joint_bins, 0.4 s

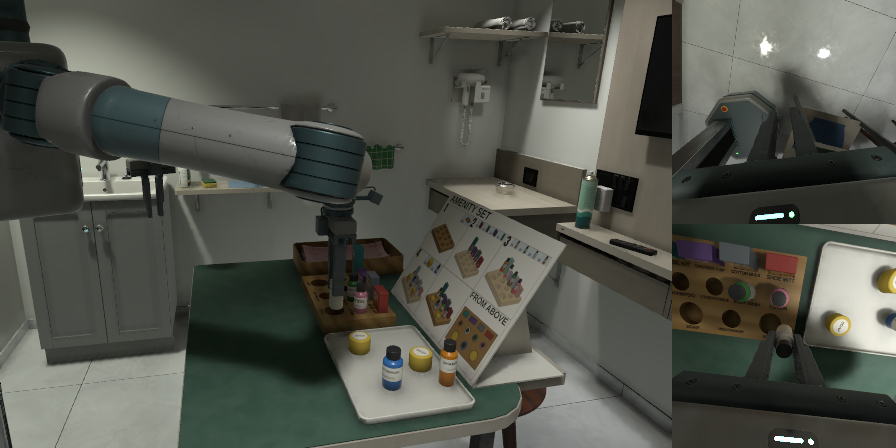R joints 78 53 -93 108 80 -80 78, 562 -308 97, -1 0 -100, -38 -92 0, 29. L joints 64 77 -79 138 -104 85 -27, 380 375 133, 0 0 -100, 100 4 0, 22. Torso joints 785. Base. Camera -17 -1094 525, 57 77 -28, 81 -59 2

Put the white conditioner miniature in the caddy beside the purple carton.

131 95 126 106 130 127 139 50 128 128 128 128 128 128 128 43 128 128 128 128
